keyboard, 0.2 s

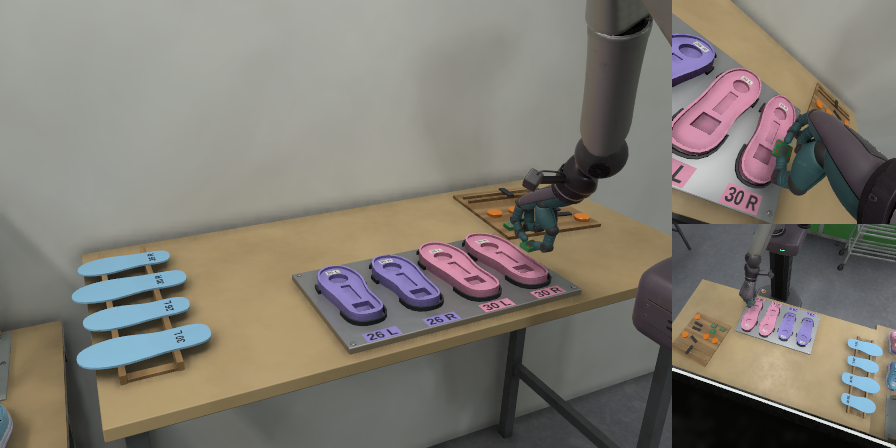R 349 490 1024, 0 100 0, -36 0 93, 11, tips 18 28 107, 18 65 108, 6 44 64, -10 41 58, -22 41 52. Base. Camera 555, 0 40 92, 100 1 0

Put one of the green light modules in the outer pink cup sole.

> x11 B -6 -4 1.4
